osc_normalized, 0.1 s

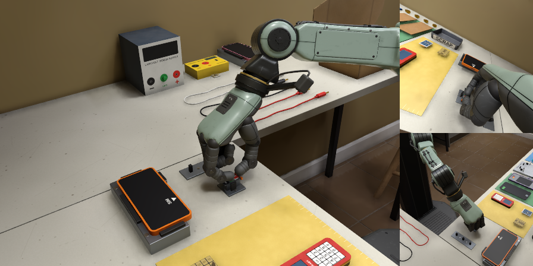R 606 -138 21, -3 16 -99, 100 -5 -4, 0, tips 22 44 129, 25 66 131, 8 52 86, -13 49 77. Camera 893 336 461, -36 -77 -52, -89 46 -6

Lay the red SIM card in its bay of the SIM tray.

[0.000, 0.000, 0.000, 0.000, 0.000, 0.000, 1.00, 0.000, 0.000, 0.000, 0.000, 0.000, 0.000, 0.000, 0.000, 0.000, 0.000, 0.000, 0.000]
